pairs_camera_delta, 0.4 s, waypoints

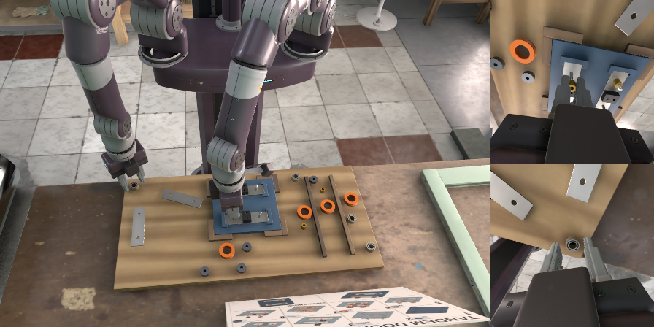R -298 47 1031, -3 62 79, -81 45 -38, 36. L -30 114 958, 4 61 79, -10 -79 61, 11. Base. Camera 899, 3 -62 -79

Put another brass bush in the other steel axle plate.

R: position x=+0 y=+0 z=+0 rotation rx=+0.0 ry=-0.1 rz=+0.0 | L: position x=-1 y=+3 z=+2 grip=-11 | base forward=+0 left=+0 turn_left=+0.0
